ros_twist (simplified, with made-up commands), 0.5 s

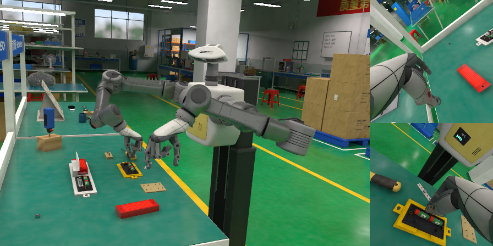R 425 -56 68, 0 0 -100, -99 14 0, 0, tips 17 42 135, 18 54 135, 7 47 77, -11 43 68. L 500 491 222, -2 0 -100, -100 2 2, 47, tips 12 -8 134, 16 -95 136, 6 -47 80, -11 -43 71. Base. Camera 882 1394 568, -44 -87 -21, -90 43 6

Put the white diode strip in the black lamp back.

right_twist: {linear: {x: -0.152, y: -0.018, z: -0.023}, angular: {x: 0.00, y: 0.00, z: -0.83}}
right_gripper: {position: 0.015}
right_thumb: {thumb_x: -0.006, thumb_y: -0.041, thumb_z: 0.003}
right_index: {index_x: -0.004, index_y: 0.049, index_z: 0.004}
right_middle: {middle_x: 0.000, middle_y: 0.000, middle_z: 0.004}
right_ring: {ring_x: 0.000, ring_y: 0.000, ring_z: 0.005}
left_twist: {linear: {x: 0.203, y: -0.107, z: -0.087}, angular: {x: 0.00, y: 0.00, z: -0.02}}
left_gripper: {position: 0.021}
left_thumb: {thumb_x: 0.003, thumb_y: -0.027, thumb_z: 0.000}
left_index: {index_x: 0.000, index_y: 0.034, index_z: 0.000}
left_middle: {middle_x: 0.000, middle_y: 0.000, middle_z: 0.000}
left_ring: {ring_x: 0.000, ring_y: 0.000, ring_z: 0.000}
cmd_vel: {linear: {x: 0.000, y: 0.000}, angular: {z: 0.000}}
